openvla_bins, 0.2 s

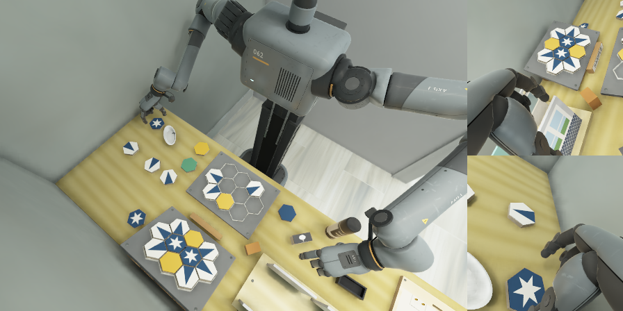R -381 -187 1061, -2 46 89, -91 35 -21, 52, tips 16 0 124, 28 93 125, 6 44 75, -13 40 67. L 241 286 624, -8 45 89, 97 -17 18, 53, tips 17 0 124, 28 -94 125, 6 -44 75, -13 -40 67. Base. Camera 1845, 3 -46 -89

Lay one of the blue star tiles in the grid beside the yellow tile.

124 132 143 128 127 128 139 128 128 128 128 128 128 128 128 128 128 128 128 128 128 128 128 128 128 139 128 128 128 128 128 128 128 128 128 128 128 128 128 128 128
